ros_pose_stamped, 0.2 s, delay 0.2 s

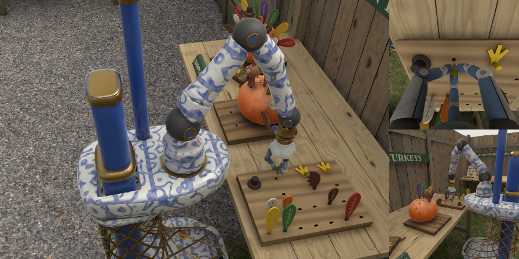R 408 -24 88, 1 0 -100, 86 -51 1, 9, tips 0 -12 145, 11 6 145, -11 6 146. Base. Camera -123 -958 1230, 16 72 -68, 98 -22 0
pose: {position: {x: 0.4078, y: -0.0235, z: 0.0882}, orientation: {x: 0.869, y: 0.495, z: 0.003, w: 0.001}}
gripper: {position: 0.0093}
thumb: {thumb_x: 0.0000, thumb_y: -0.0124, thumb_z: 0.1453}
index: {index_x: 0.0115, index_y: 0.0065, index_z: 0.1454}
middle: {middle_x: -0.0108, middle_y: 0.0060, middle_z: 0.1456}
base: {forward: 0.0000, left: 0.0000, turn_left: 0.000}

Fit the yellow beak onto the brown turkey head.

pose: {position: {x: 0.4084, y: -0.0226, z: 0.0933}, orientation: {x: 0.869, y: 0.495, z: 0.002, w: 0.002}}
gripper: {position: 0.0133}
thumb: {thumb_x: 0.0000, thumb_y: 0.0085, thumb_z: 0.1323}
index: {index_x: -0.0155, index_y: -0.0086, index_z: 0.1254}
middle: {middle_x: 0.0152, middle_y: -0.0090, middle_z: 0.1256}
base: {forward: -0.0002, left: 0.0001, turn_left: 0.000}
